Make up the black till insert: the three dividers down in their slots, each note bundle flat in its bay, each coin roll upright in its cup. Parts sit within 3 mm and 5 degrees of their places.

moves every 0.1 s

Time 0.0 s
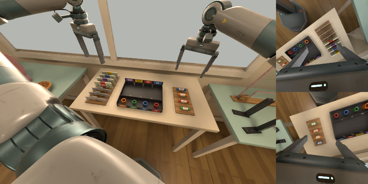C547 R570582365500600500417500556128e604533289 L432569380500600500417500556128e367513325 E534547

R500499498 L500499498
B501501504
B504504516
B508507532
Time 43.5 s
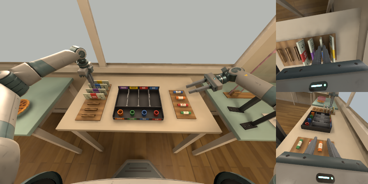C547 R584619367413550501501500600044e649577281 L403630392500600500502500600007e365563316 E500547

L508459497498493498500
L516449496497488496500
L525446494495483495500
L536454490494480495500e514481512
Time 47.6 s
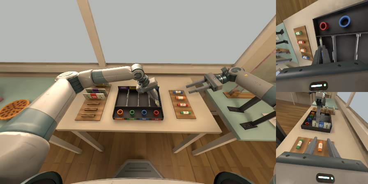C547 R584619367413550501501500600044e649577281 L528633355550587498413550502007e411578337 E500547

L501507499
hold
hold
hold
hold
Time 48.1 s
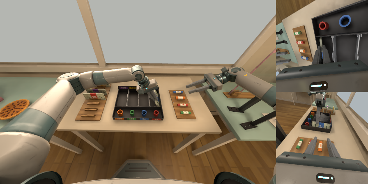C547 R584619367413550501501500600044e649577281 L528635356550587499413550502007e412579337 E500547

L499499499500500500537
hold
hold
hold
L499499499500500502500
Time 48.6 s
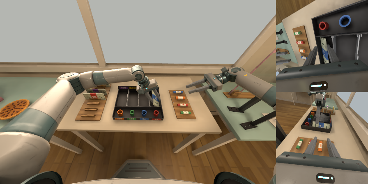C547 R584619367413550501501500600044e649577282 L528635356550587499413550502044e412579337 E500547

L498500499500500505500
L497502499501500510500
L496504499501500515500
L496504499501500518500
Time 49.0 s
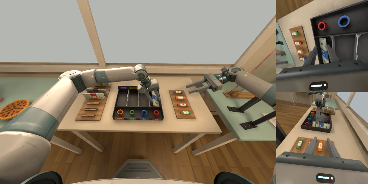C547 R584619367413550501501500600044e649577281 L528636356542591499409542502044e416576338 E500547

L495504499500500521500
L494504499500500521500
L494505499501500522500
L494504499501500520500
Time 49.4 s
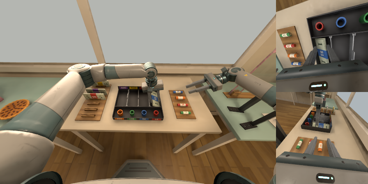C547 R584619367413550501501500600044e648577281 L526638356520598499402520502044e429569341 E500547

L495503499501500517500
L496499499501500512500
L497494499
L497483499500501503500
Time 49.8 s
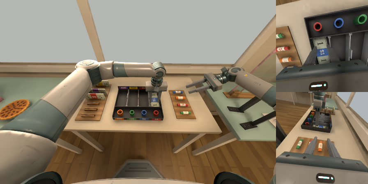C547 R584619367413550501501500600044e648577281 L525638355504600500400504502044e438565342 E500547

L496469500500502501500e500480501
L487461500500506500500e491474502
L472460502501512500500
L455468503500517500482
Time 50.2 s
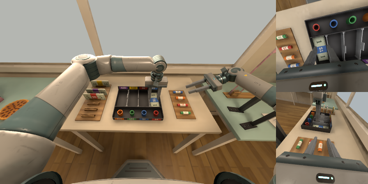C547 R583619367413550501501500600044e648577282 L522628356503600500400503508044e435557342 E500547

L441478504500522500500
L432488505500524501500
L428494505500526501500
L428496505500526501500e438498488
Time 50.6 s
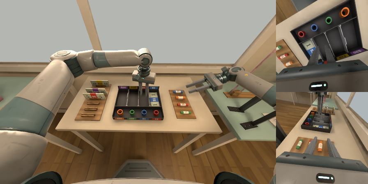C547 R584618367413550501501500600044e649577281 L502622358503600500406503533026e416554341 E500547

L428497505500526501500e437497484
L427497505500526501500
L427498506500526501500
L427497506500526501500
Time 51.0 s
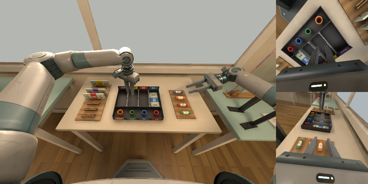C547 R584619367413550501501500600044e649577281 L479622360503600499419503559026e396554335 E500547

L427497506501526501500
L427497505501526501500
L426497505501526501500e449499470
L427498505500526501500e452498469
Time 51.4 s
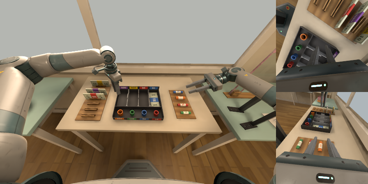C547 R584619367413550501501500600044e649577281 L456621362502600499439501580026e378554326 E500547

L427497506500526501500e455497467
L427498506500526501500e457499466
L427497506501526501500e461498466
L427498506501526501500
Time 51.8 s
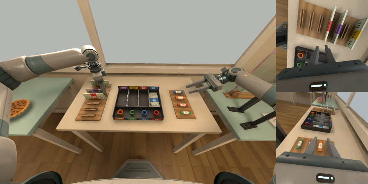C547 R584619367413550501501500600044e649577282 L433621364501600499465501594026e363553315 E500547

L427498505501526501500
L430500505501525501500
L437503504500523501500
L450507503500518501500
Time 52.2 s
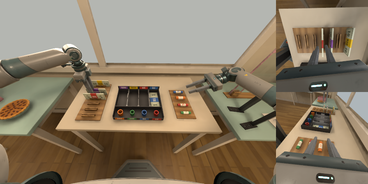C547 R584619367413550501501500600044e649577282 L410620367500600500492500600026e352554304 E500547

L468509502500511500500
L484508501501506500500
hold
hold
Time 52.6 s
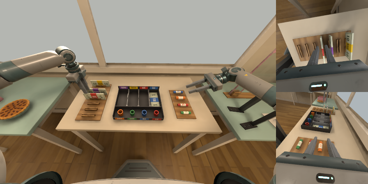C547 R584619367413550501501500600044e649577282 L402623367500600500502500600026e350555300 E500547

hold
hold
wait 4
L501505500
L501512500
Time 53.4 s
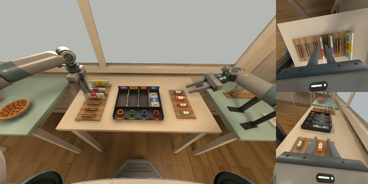C547 R584619367413550501501500600044e649577282 L402624368500600500503500600026e350555300 E500547

L501520499e504506505
L500524499
L500520499500499500500
L499514499
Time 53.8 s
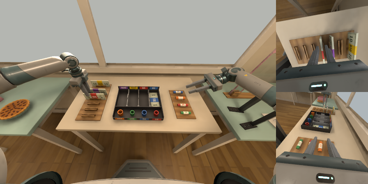C547 R584619367413550501501500600044e649577282 L403631368500600500502500600026e350558300 E500547

L499507499
L499503499500500500500
hold
hold
L500499499
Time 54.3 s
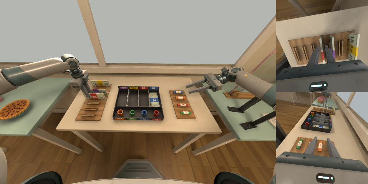C547 R584619367413550501501500600044e649577282 L402633368500600500502500600026e350559300 E500547

L500499499500500500474
hold
hold
hold
L500495499
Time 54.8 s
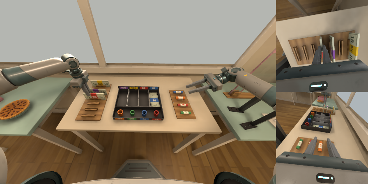C547 R584619367413550501501500600044e649577282 L403633368500600500502500600007e350559300 E500547

L500489499
L502478499500498499500
L505466498499495499500
L511455496497489497500
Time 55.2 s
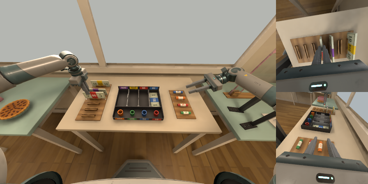C547 R584619367413550501501500600044e649577282 L403627367500600499500501600007e350557300 E500547

L518448495495483496500
L526451494494479494500e510481512
L535460493493477494500e513482515
L544473493493476493500
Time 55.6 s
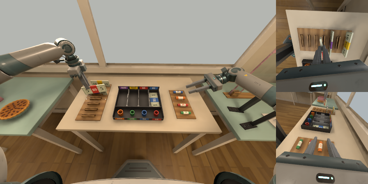C547 R584619367413550501501500600044e649577282 L410612366506600495480506598007e352551303 E500547

L552486492493476493500
L559494492493475493500
L562500492493475493500
L563501492493475493500
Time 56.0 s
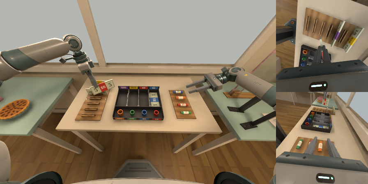C547 R584619367413550501501500600044e649577282 L428609364515598490454516588007e358550310 E500547

L564501492494476493500e523504522
L564501491494476493500e523502521
L564501491493476493500
L564500491493475493500
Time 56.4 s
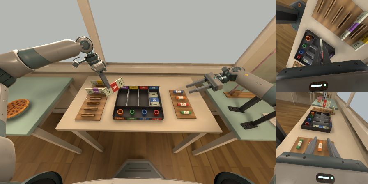C547 R584618367413550501501500600044e649577282 L449609362525596489434526571007e365550316 E500547

L565501492493475493500
L565501492494475493500
L566501492494475493500
L566500492494475493500e527505519
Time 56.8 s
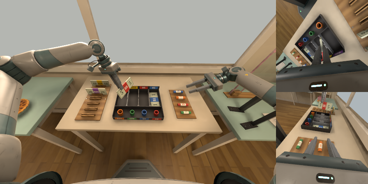C547 R584618367413550501501500600044e649577281 L470610359535593490420535548007e373552323 E500547

L566500492493476493500e531504520
L566503493493476492500e532505520
L565509493493475492500e532508519
L559515494494477493500
